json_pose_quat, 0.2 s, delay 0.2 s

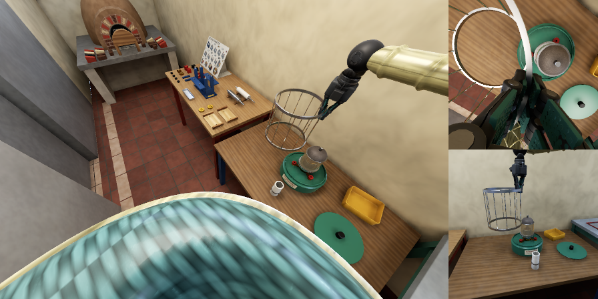R 789 69 1197, 0 4 -100, 0 -100 -4, 5. Base. Camera 107 49 1624, 46 40 -80, 66 -75 0
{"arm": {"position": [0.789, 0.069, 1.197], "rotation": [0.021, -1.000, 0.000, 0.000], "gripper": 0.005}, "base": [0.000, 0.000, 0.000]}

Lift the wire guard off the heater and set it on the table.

{"arm": {"position": [0.778, 0.152, 1.144], "rotation": [0.029, -1.000, -0.001, 0.000], "gripper": 0.000}}
